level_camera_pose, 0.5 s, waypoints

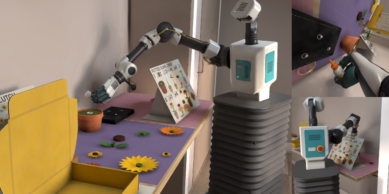R -244 464 1849, -87 46 18, 1 37 -93, 28, tips 15 24 124, 21 68 125, 4 68 125, -12 63 122, -28 64 109. Base. Camera 573, 0 24 97, 100 -2 0
R439616712413546518501537407028t500500500i500500500m500500500r500500500l500500500 B500500500

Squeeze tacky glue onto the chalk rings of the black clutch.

R449612729422557527519561423014t501514497i500492498m500495498r500498499
